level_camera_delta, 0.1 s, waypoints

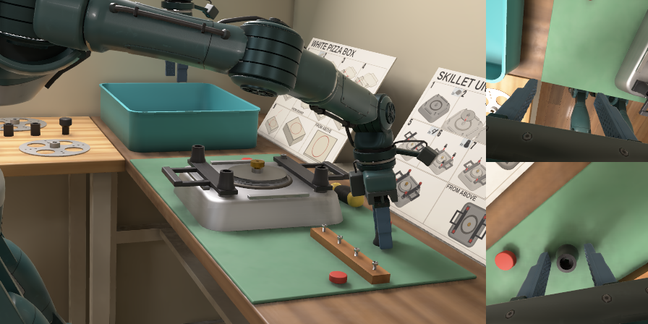R 258 419 1170, 20 98 -2, -6 0 -100, 48. L -132 230 1602, 1 100 0, 36 -1 -93, 80. Base. Camera 1241, 1 25 97, 100 -6 0

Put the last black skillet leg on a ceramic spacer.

R500500500501500500457 L500500500500499500500 B501501500
